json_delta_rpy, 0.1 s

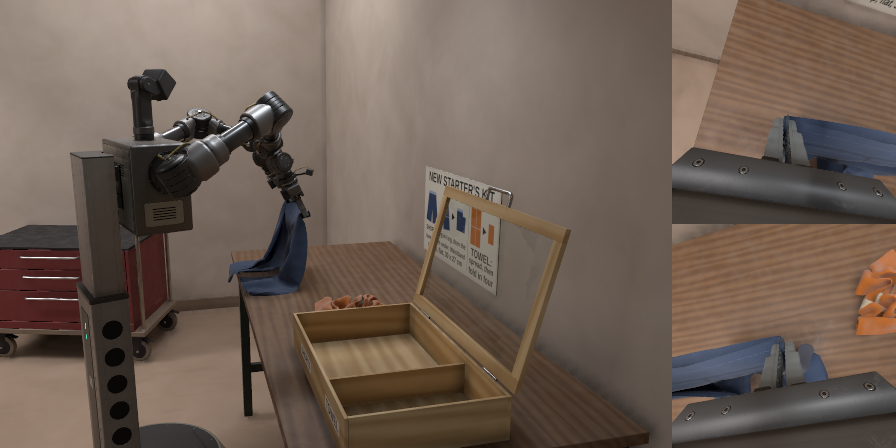R 599 -54 275, 40 -14 -91, -33 -94 -1, 6. L 701 239 275, 47 -17 -87, -33 -94 0, 5. Base. Camera -491 -1960 717, 53 82 -22, 84 -54 -1

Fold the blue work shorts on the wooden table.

{"right": {"position": {"x": -1.3, "y": 0.0, "z": -0.2}, "grip": 0.04}, "left": {"position": {"x": -1.5, "y": 0.9, "z": 0.6}, "grip": 0.00}, "base": {"forward": 1.1, "left": 0.0, "turn_left": 0.0}}
